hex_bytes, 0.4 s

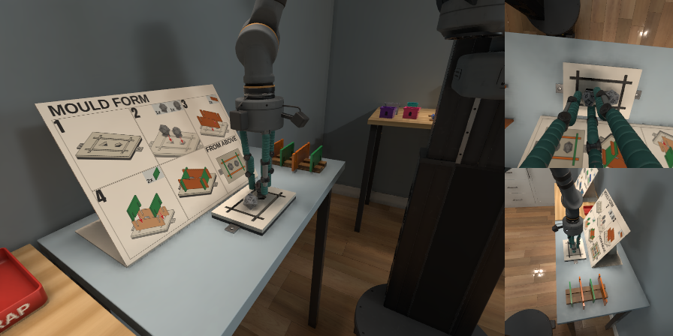R 13 256 512, 0 100 0, 27 0 -96, 29. Camera 307, -1 39 92, 100 3 0

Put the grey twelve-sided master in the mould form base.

7F87FB836800800800D3E
